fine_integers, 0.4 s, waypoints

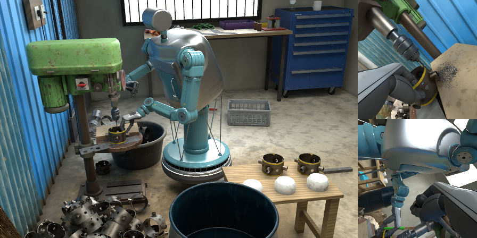R 310 -254 209, 47 72 -51, -29 67 68, 0, tips 15 44 123, 21 48 125, 5 44 122. L 461 -77 57, 37 -4 -93, -92 12 -37, 0, tips 15 -38 124, 21 -52 126, 5 -53 125. Base. Camera 1139 1700 897, -47 -79 -38, -85 52 -4
31013,-25377,20883,-910,23165,10843,0,1472,4430,12255,2131,4790,12480,452,4404,12243,46076,-7662,5673,-18923,21448,-4053,1,1532,-3777,12428,2080,-5231,12610,454,-5326,12492,0,0,0

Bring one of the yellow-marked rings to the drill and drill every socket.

30957,-25653,20919,-957,23149,10871,0,2801,7532,10456,1740,1453,10258,521,3610,11681,46136,-7778,5842,-19254,21902,-3872,0,1694,-5059,12003,2096,-4463,12327,458,-5169,12399,-10,4,-1
